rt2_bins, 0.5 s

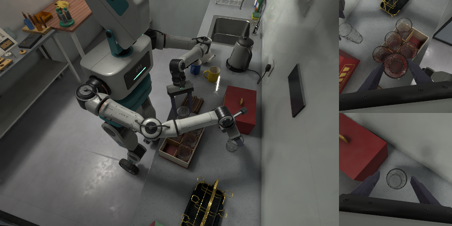R 686 55 146, 38 33 -86, 65 -76 -1, 99. L 383 26 186, 31 -29 -91, -68 -74 0, 76. Base. Camera 611 -519 1000, -29 50 -81, 87 48 -1

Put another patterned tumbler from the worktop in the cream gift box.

0 130 130 127 127 128 127 57 128 128 125 128 128 128 121 128 128 128
